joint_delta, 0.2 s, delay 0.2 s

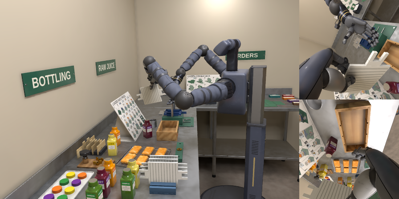R joints 135 11 -127 109 154 -13 172, 475 143 1100, 41 90 -14, -29 -2 -96, 96, tips 15 -24 117, 21 117 117, 4 118 119, -12 119 114, -28 115 94. L joints 81 68 -45 95 121 -86 -62, 495 300 1176, 38 -16 -91, 4 99 -16, 0, tips 15 -39 124, 25 -54 125, 5 -54 125, -10 -43 56, -22 -42 51. Torso joints 660. Base. Camera -156 1631 1414, 44 -87 -21, -90 -44 -5

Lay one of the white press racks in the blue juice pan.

R500500500500500500500500t500499500i500500500m500500500l500501500 L474375493481552439403500t505468484i496513494m499519489r500501499l501501501 B500500500
